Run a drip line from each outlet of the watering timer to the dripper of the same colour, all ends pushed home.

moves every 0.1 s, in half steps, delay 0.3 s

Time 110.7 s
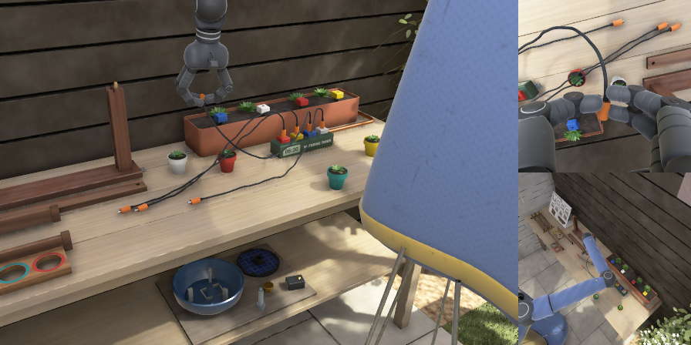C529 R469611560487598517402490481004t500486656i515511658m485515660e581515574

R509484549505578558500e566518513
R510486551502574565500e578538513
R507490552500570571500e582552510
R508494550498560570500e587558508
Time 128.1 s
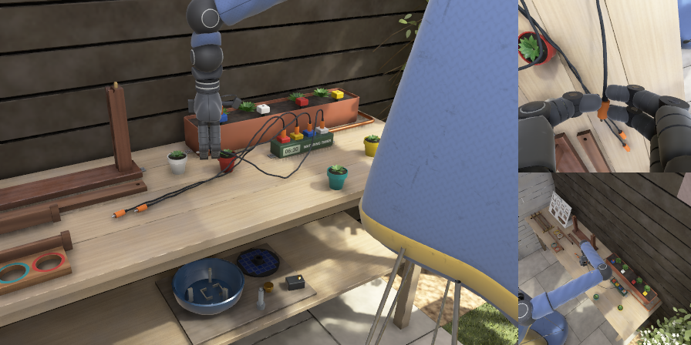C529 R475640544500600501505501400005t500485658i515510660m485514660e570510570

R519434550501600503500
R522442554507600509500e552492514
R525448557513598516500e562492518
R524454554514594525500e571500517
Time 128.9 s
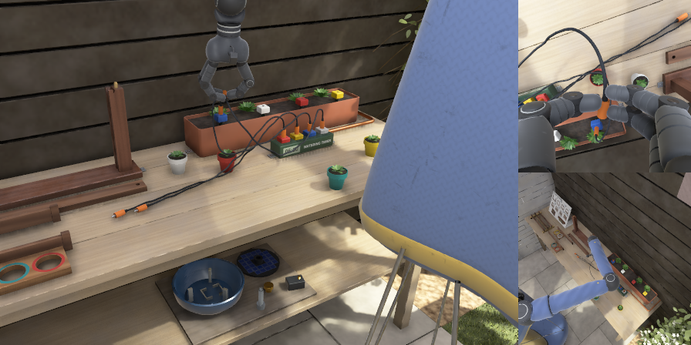C529 R485610571490599513401490498004t500485658i515510660m485513660e600503578

R528486560508580561500e611540507
R529490563506576567500e615542502
R528492560503568570500e616548494
R525496557501556569500e618556488
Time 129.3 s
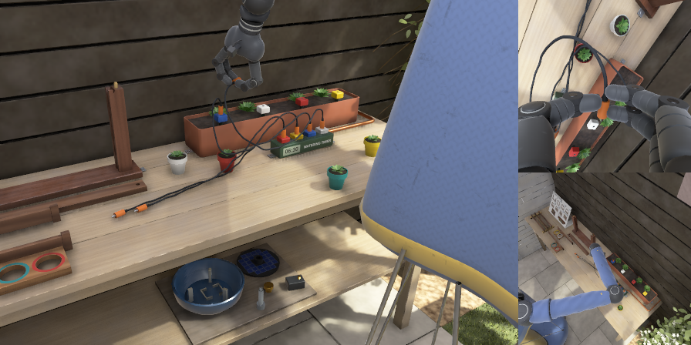C529 R490606585471589536430455555004t500485658i515510660m485513660e621509580

R524498554500548566500e614556484
R520498547498536559500e602546482
R518500537499526553500e583538479
R517502534500522549500e569534482
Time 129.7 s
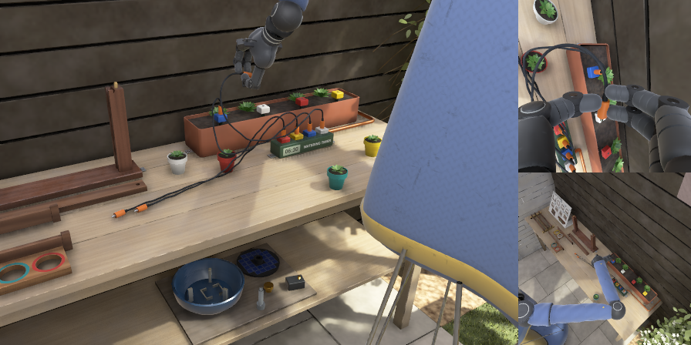C529 R496604600454568557493434574004t500485658i515510660m485513660e644519578

R516502536498520549500e551532484
R516506536496516548500e540532486
R517508539499512547500e529534488
R517510539499512547500e513540490
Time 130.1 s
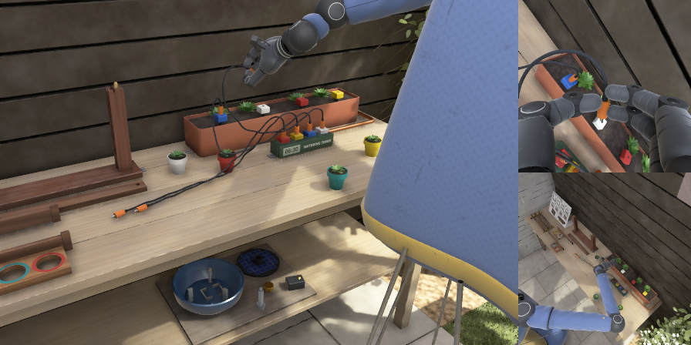C529 R499604608446552566530439573004t500485658i515510660m485513660e655525575

R516512541498512549500e498542493
R518524548498510555500
R521538557497508563500
R525550563496508565500
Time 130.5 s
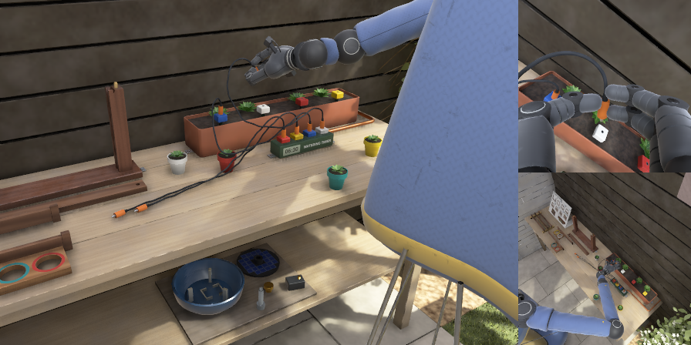C529 R503606619439532572560460569004t500485658i515510660m485513660e661533572

R523568556501504548500e455580489
R518584541507502526500e449576489
R509574521506500513500e457560490
R502552505
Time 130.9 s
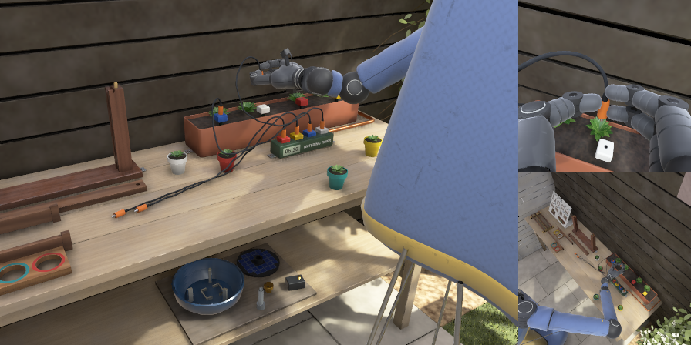C529 R507613630435510576575490565004t500485658i515510660m485513660e658544570

R499524497
Rt500516491i500486493m500486493
Rt500513493i500488494m500488494
hold
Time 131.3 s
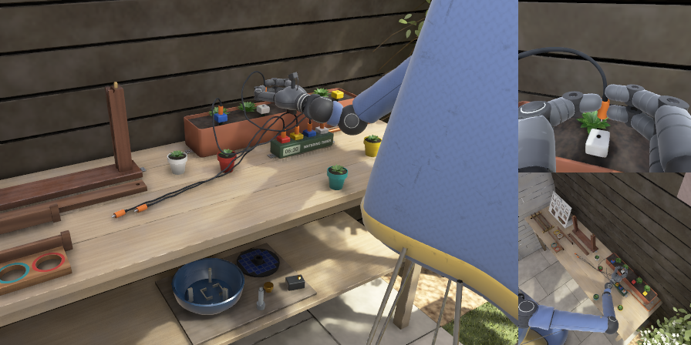C529 R510628637435500576576498565004t500485658i515510660m485513660e650555569

R501498498501502498500t500514492m500487493
R500500496503502497500
R498504495506500496500
R498508495506500496500
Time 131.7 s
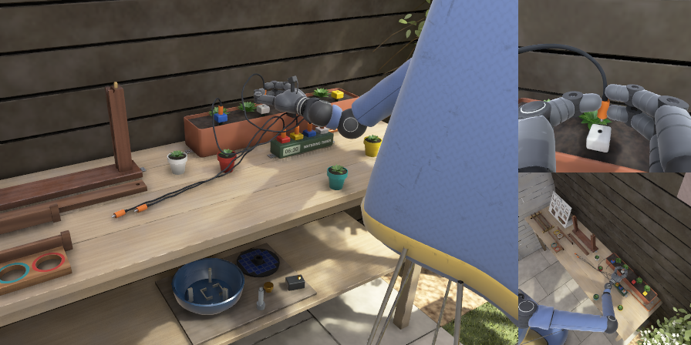C529 R510629637435500576576498565005t500485658i515510661m485514660e649557568

R498510495
R500510496503502499500
R500510496
R500510496
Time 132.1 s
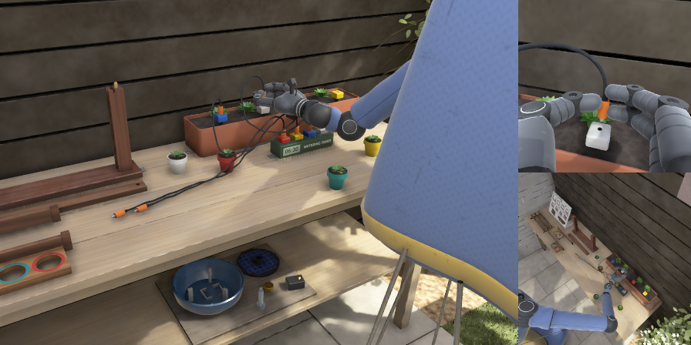C529 R509631636435499576576493565005t500485658i515510661m485514660e648558568

R501508498
hold
R501498498500498500500t500516491i500486492m500485492
R501498498t500517489i500485491m500484491
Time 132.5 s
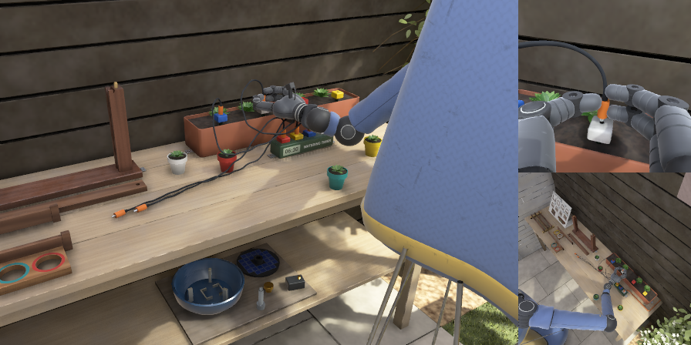C529 R509634636436499577577492564005t500485658i515510661m485514660e646561567

Rt500519488i500484490m500483490
hold
hold
R501502498
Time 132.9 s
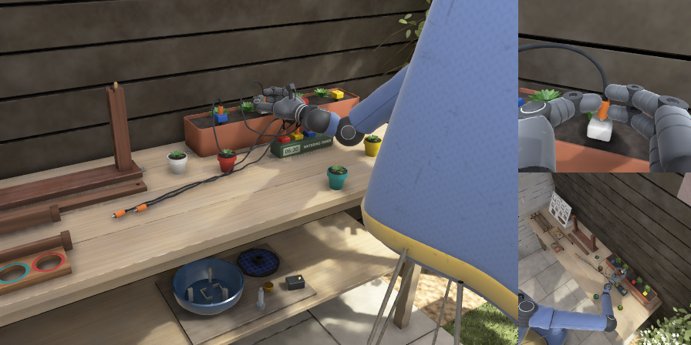C529 R509635636436500577576493564005t500485658i515510661m485514660e646561567

R501508496e489506500
R501514496
R501518496501500498500
R502522494
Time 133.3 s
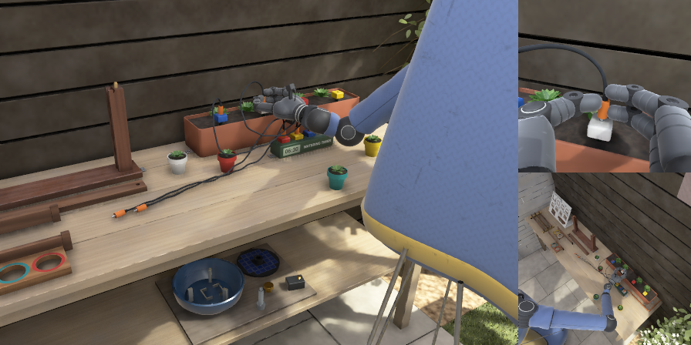C529 R509635636436500577576493564004t500485658i515510661m485514660e646561567

R502522494499498497500
hold
R502522494
hold
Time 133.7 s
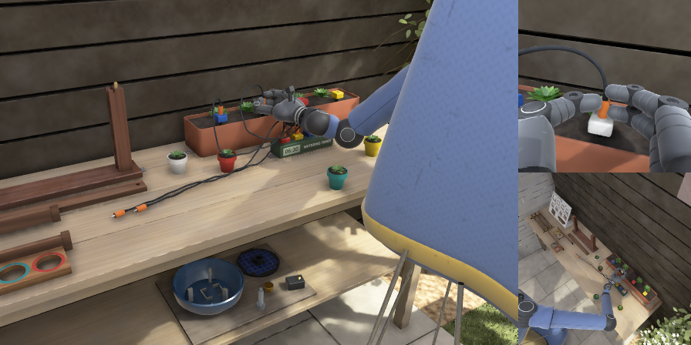C529 R509637636436500577577493563004t500485658i515510661m485514660e645562567

hold
hold
R501510496502498501500t500518489m500483491
R501498498504498501500t500510493i500492494m500490494
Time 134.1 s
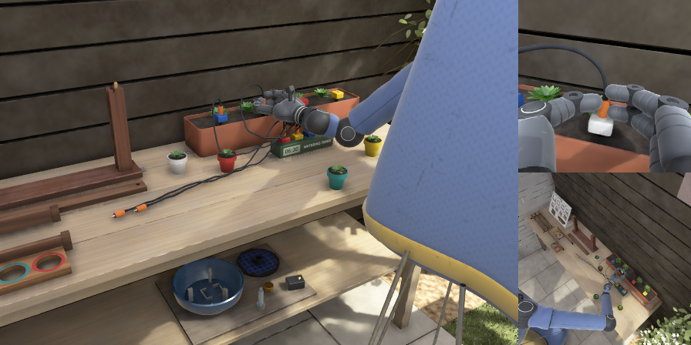C529 R509637636436501577577493564004t500485658i515510660m485514661e645561567

R501496498t500499499i500505498m500501498
Rt500492501i500511499m500508499
R502496494t500491502i500512501m500509500
R505496493t500491501i500510501m500508500
R511494487t500497500i500504501e498500499
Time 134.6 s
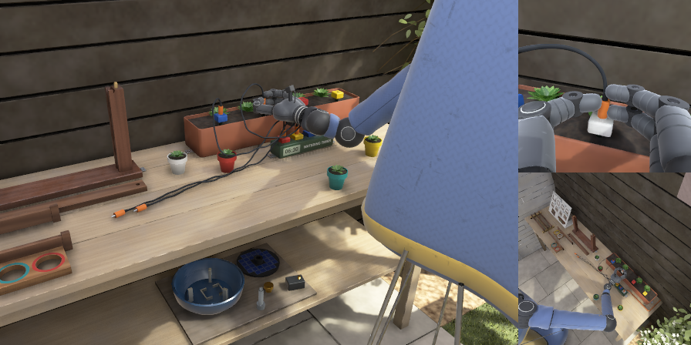C529 R509637636436501577576493564006t500484658i515511660m485514660e646561567

R516492481m500501500
R524492473i500499500m500499500
R528492466t500501500
R518492475
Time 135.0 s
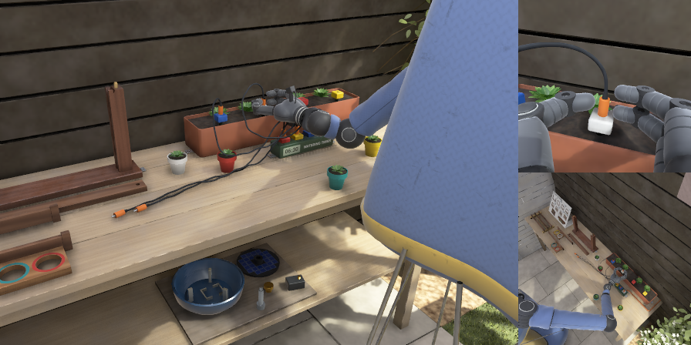C529 R510637635436500577576493564025t500475659i515523660m485523660e646561567

R504496489502500501500
hold
hold
hold
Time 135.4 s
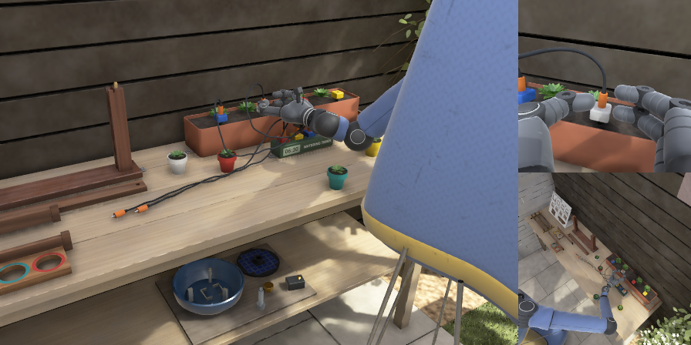C529 R515636630435500576576492564023t500476659i515522660m485522660e651560567

hold
R510484485
R519468467e520482504
R512450442498500499500e526476504
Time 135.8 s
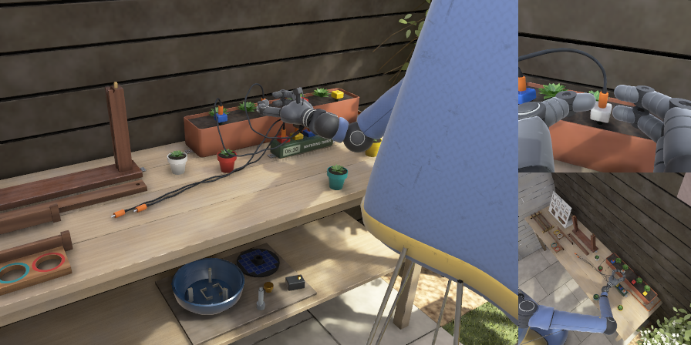C529 R515636630436500577576492564023t500477659i515522660m485522660e650561566

R491438419498500493500e522474504
R459442402503500471500e503470510
R432452394508498447500e481468516
R416464392516490427500e462462521
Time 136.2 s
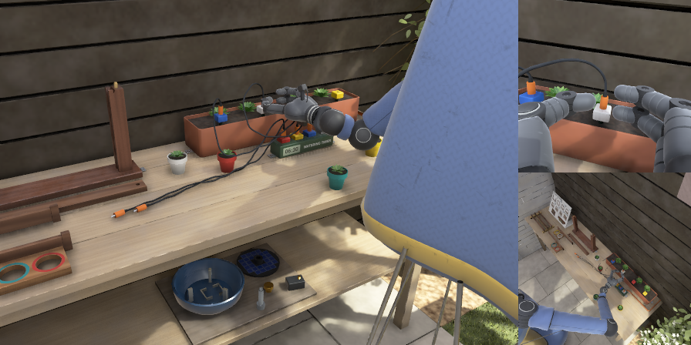C529 R517628621436501577576492564023t500477659i515522660m485522660e656555567

R416474401522484416500e456454524
R438482428519484430500e467456519
R459486452512484447500e484464513
R470490462510484457500e495470509
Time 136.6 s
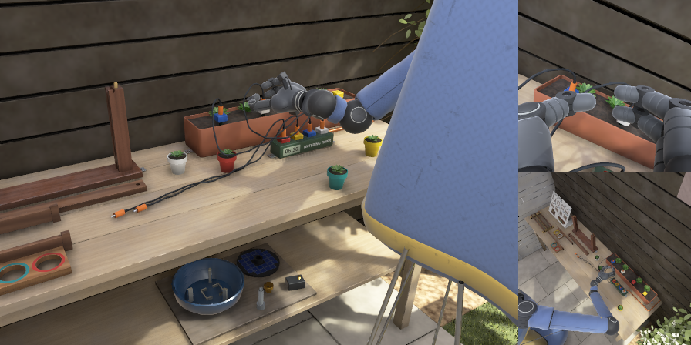C529 R504621601438520576566462565023t500477659i515522660m485522660e651550570

R471492463509484461500e496486505
R469490464508486462500e495496502
R473492466506484464500
R475494471505484465500
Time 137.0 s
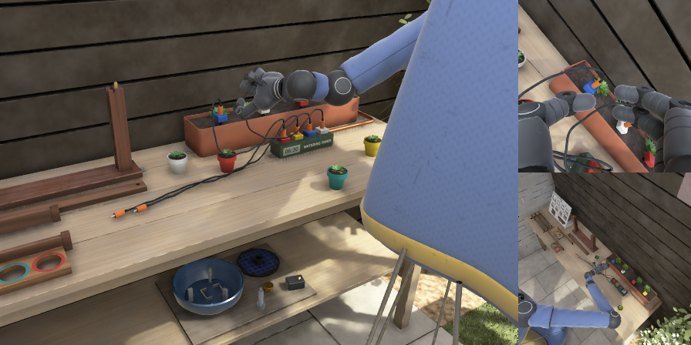C529 R494619590442538572534431564023t500477659i515522660m485522660e644543574

R479498472506482468500
R477496472506482468500
R477496472507482466500
R473496470508480462500e436522499
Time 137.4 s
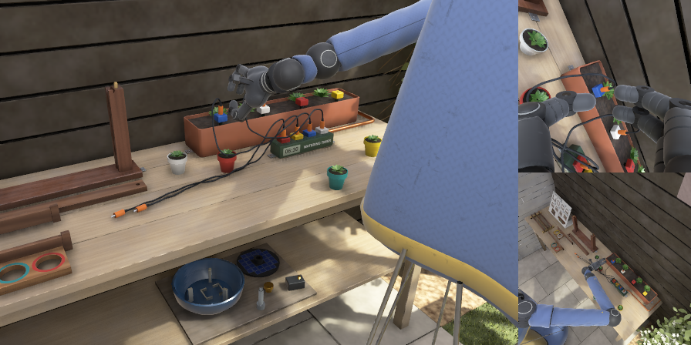C529 R486617582446550568504421561023t500477659i515522660m485522660e639544574

R470496467507476460500e419514498
R469496464505474459500e412504500
R469498464506472457500e406496500
R459496456510460448500e389480498
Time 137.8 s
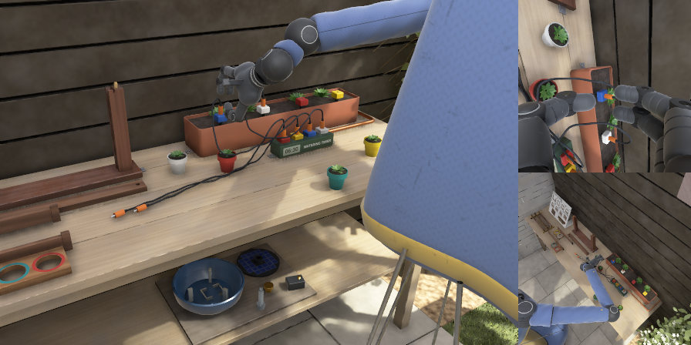C529 R482617577449558564478420556023t500477659i515522660m485522660e631548574

R445498442511444433500e361464493
R437498435511432427500e356454489
R436500434508426430500e369454483
R437500435504422435500e380458477
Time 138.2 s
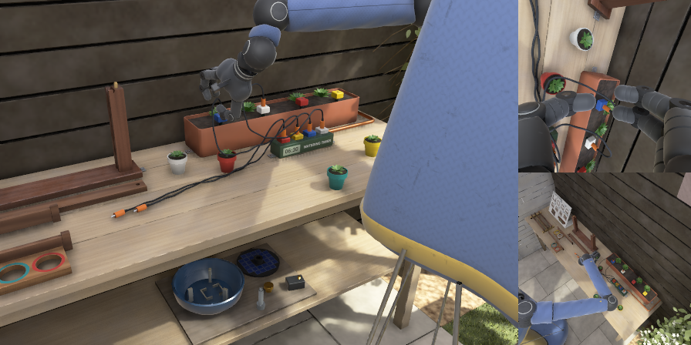C529 R474617569455570555441430541023t500477659i515522660m485522660e611546574

R437502435502418441500e386450473
R439506437499418448500e397446473
R442506441497418454500e400456465
R442510439493416458500e403444462
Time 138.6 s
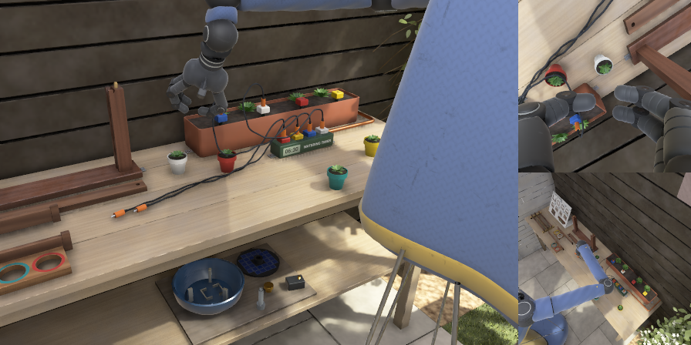C529 R459618554472589536404476485023t500477659i515522660m485522660e576534570

R440512438490416464500e404404460
R440516438490414470500e396384448
R442520441489414474500e399414439
R440524440487412478500e404462432
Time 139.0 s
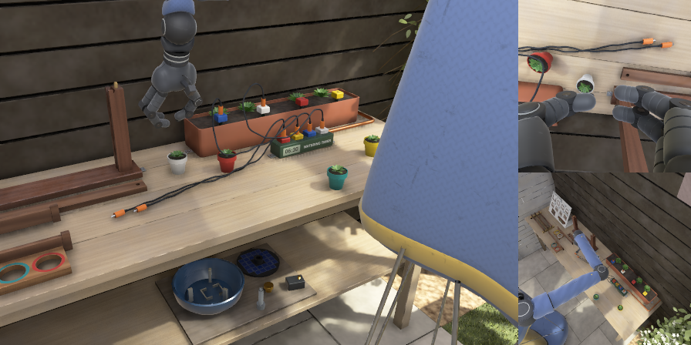C529 R448621543485597521424503435023t500477659i515522660m485522660e559524564

R439540435488410482500
R438550433489410489500
R438568433495410496500
R440586434498410499500
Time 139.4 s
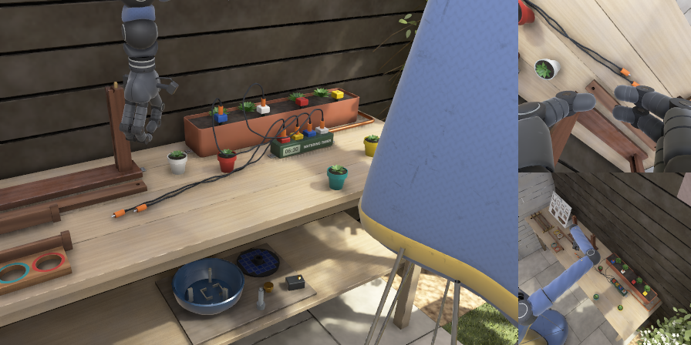C529 R435626530497600506481506402023t500477659i515522660m485522660e536506551

R455596446499428502500
R469598464500452504500e461552446
R485580483502476505500e475546465
R497556492501492503500e487542478
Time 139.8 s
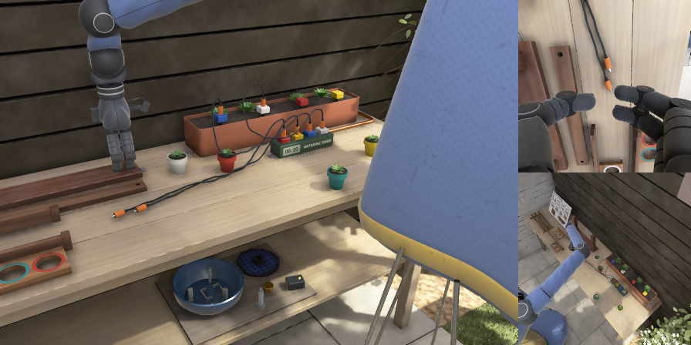C529 R421642516502600500548499412023t500477659i515522660m485522660e518512535

R501526498e495528490
hold
R501498496
hold
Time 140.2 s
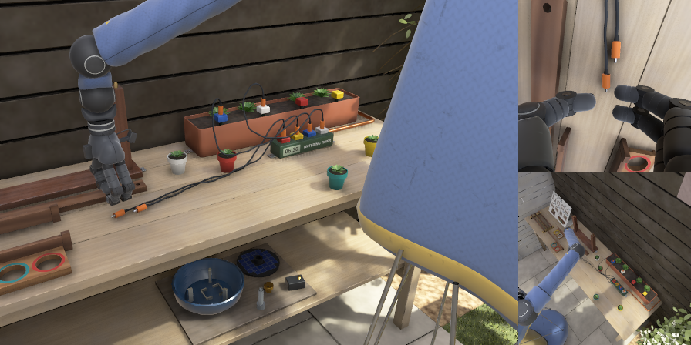C529 R416660511501600500567499426023t500477659i515522660m485522660e511522526

hold
hold
hold
R503498499
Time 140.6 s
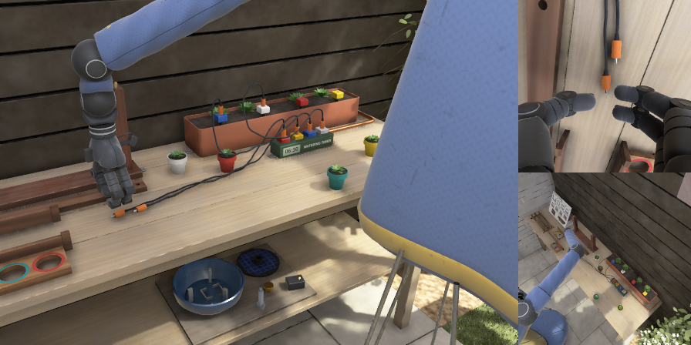C529 R416660511500600500567500426023t500477659i515522660m485522660e511522526

hold
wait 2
R507512503
R514526508500498500500
R518542509500496500500
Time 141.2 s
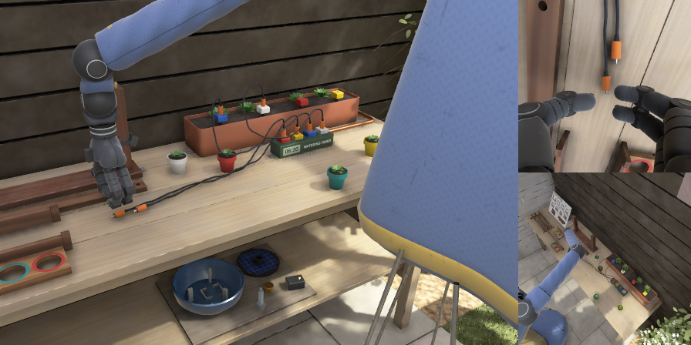C529 R416661511500600500567500426023t500477659i515522660m485522660e512522527

R518548509
R515546506502498501500
R507532503
R503514499
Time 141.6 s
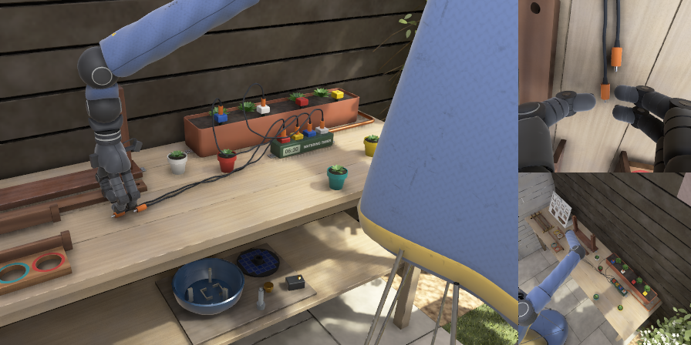C529 R419666513500600500568500427023t500477659i515522660m485522660e513525527

R503506499
Rm500500501
hold
hold
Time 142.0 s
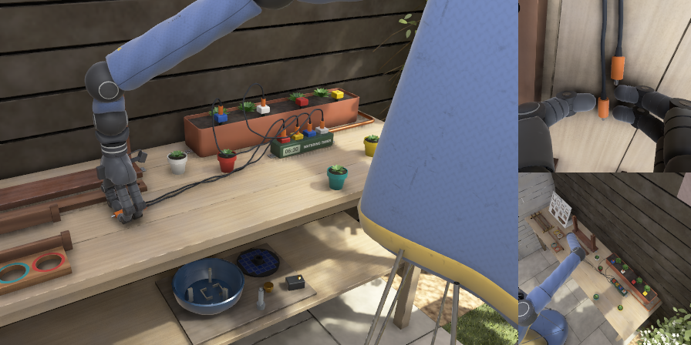C529 R421673514500600500569500427023t500477658i515521659m485522659e513530527

R504504500i500501501
R504502501
Ri500501502
R504502500t500499501m500500502
hold
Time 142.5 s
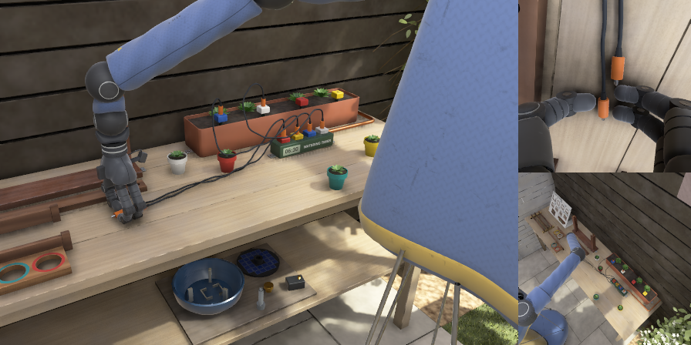C529 R421673514500600500569500427022t500477658i515522659m485522659e514530527

hold
Rt500504501i500497501m500496501
R504502500t500505500i500495500m500495500
Rm500495500
R502500501t500504500i500495500m500495500
R501500498t500503500i500495500m500495500
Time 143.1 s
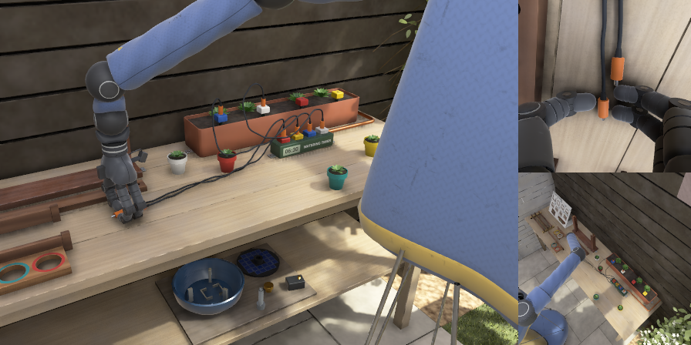C529 R421673514500600500569500427017t500479659i515519660m485519660e514530528

Rt500498500i500495500m500499500
Rt500502498i500498499m500498499
Rt500509494i500494496m500492495
Rt500517490i500490494m500487493
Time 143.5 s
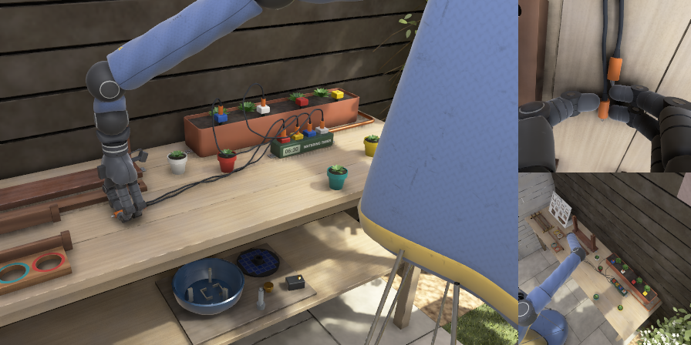C529 R421673514500600500569500427010t500482659i515514660m485515660e514530528

Rt500518490i500487493m500484492
R503496499i500487493
R503490499
R501482498t500516491i500486493m500484492
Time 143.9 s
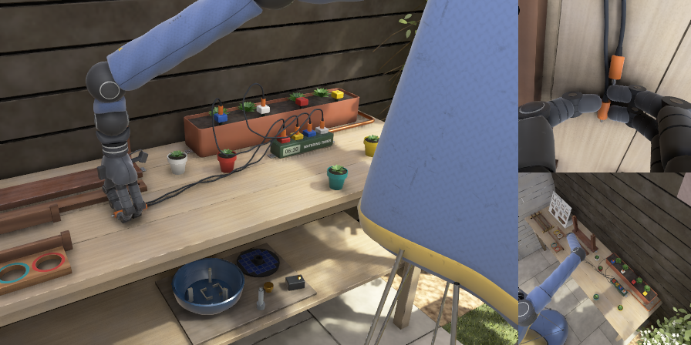C529 R421673514500600500569500427006t500485656i515512658m485514659e514530528

R504468501
R507458505
R510454508
R512460507t500514492i500488494m500485493
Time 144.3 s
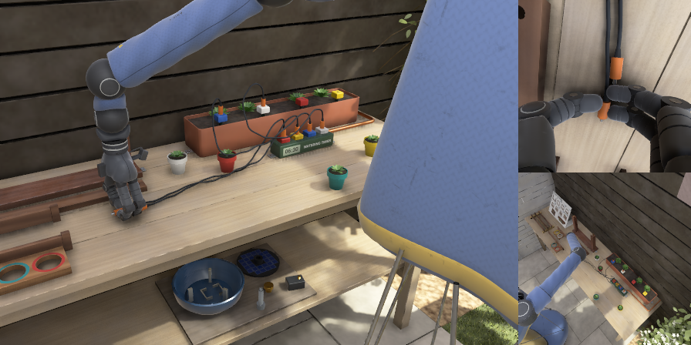C529 R421671514500600500569500427005t500486657i515512659m485514660e514529528

R509474506t500512494i500490495m500487494
hold
R499498497
hold
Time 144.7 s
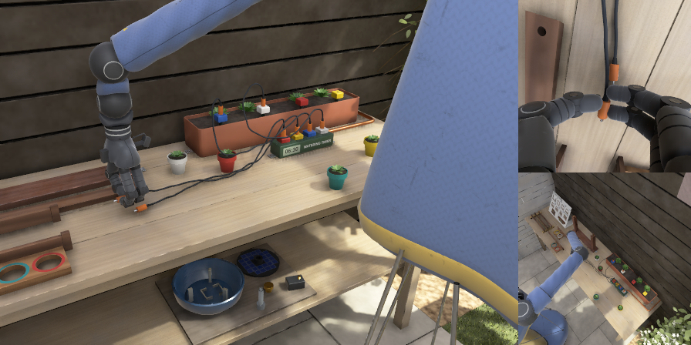C529 R423662517500600501569501427005t500486657i515511659m485514660e517522533

hold
R510480508500504500500
R520460521500512500500
R535436537500528500500t500514493i500489494m500486493e537466542
